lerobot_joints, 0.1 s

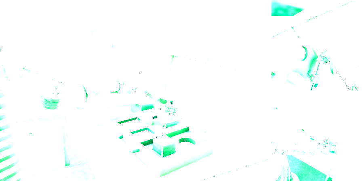R joints 21 48 66 10 -58 0, 448 -712 76, -21 -51 -83, 94 -35 -2, 35, tips 14 12 124, 14 79 125, 6 45 63, -10 43 56, -22 42 51. Torso joints 376. Base. Camera -372 -1130 495, 77 55 -31, 59 -81 2
{"j1.pos": 21.3, "j2.pos": 47.5, "j3.pos": 66.0, "j4.pos": 9.9, "j5.pos": -58.3, "j6.pos": 0.2, "grip.pos": 36, "thumb_x.pos": 14.4, "thumb_y.pos": 12.0, "thumb_z.pos": 124.3, "index_x.pos": 14.5, "index_y.pos": 79.3, "index_z.pos": 125.4, "middle_x.pos": 6.3, "middle_y.pos": 44.6, "middle_z.pos": 62.9, "ring_x.pos": -10.0, "ring_y.pos": 42.6, "ring_z.pos": 56.0, "little_x.pos": -21.7, "little_y.pos": 41.6, "little_z.pos": 51.3, "t1.pos": 375.6, "forward.pos": 0.0, "left.pos": 0.0, "turn_left.pos": 0.0}

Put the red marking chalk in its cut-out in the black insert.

{"j1.pos": 19.6, "j2.pos": 46.4, "j3.pos": 66.7, "j4.pos": 5.1, "j5.pos": -56.9, "j6.pos": 2.6, "grip.pos": 20, "thumb_x.pos": 15.2, "thumb_y.pos": 30.9, "thumb_z.pos": 121.6, "index_x.pos": 16.3, "index_y.pos": 61.6, "index_z.pos": 122.6, "middle_x.pos": 6.3, "middle_y.pos": 44.1, "middle_z.pos": 63.5, "ring_x.pos": -10.1, "ring_y.pos": 42.8, "ring_z.pos": 55.6, "little_x.pos": -21.2, "little_y.pos": 41.2, "little_z.pos": 51.8, "t1.pos": 375.6, "forward.pos": 0.1, "left.pos": 0.1, "turn_left.pos": 0.0}
